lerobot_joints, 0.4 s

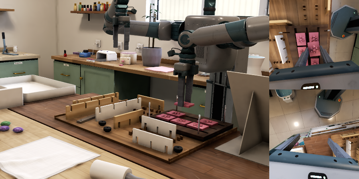R joints 91 46 -60 123 -71 115 -98, 468 -231 274, 0 0 -100, 0 100 0, 128. L joints 114 68 -120 129 -88 78 -7, 454 363 95, 0 -1 -100, -90 -43 0, 49. Torso joints 705. Base. Camera 1249 1432 425, -46 -87 -21, -89 46 3
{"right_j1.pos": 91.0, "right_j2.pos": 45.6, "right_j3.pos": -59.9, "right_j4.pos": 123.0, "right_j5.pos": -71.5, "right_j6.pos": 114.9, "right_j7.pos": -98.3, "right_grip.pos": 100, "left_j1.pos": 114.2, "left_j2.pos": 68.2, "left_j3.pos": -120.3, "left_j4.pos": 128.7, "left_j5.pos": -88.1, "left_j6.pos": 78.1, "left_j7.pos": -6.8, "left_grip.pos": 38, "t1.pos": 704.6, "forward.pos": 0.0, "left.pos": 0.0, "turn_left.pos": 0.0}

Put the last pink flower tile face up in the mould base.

{"right_j1.pos": 90.9, "right_j2.pos": 45.5, "right_j3.pos": -59.9, "right_j4.pos": 123.0, "right_j5.pos": -71.6, "right_j6.pos": 115.0, "right_j7.pos": -98.3, "right_grip.pos": 100, "left_j1.pos": 111.2, "left_j2.pos": 72.9, "left_j3.pos": -124.1, "left_j4.pos": 127.9, "left_j5.pos": -93.7, "left_j6.pos": 75.5, "left_j7.pos": -16.9, "left_grip.pos": 30, "t1.pos": 705.2, "forward.pos": 0.0, "left.pos": 0.0, "turn_left.pos": 0.0}
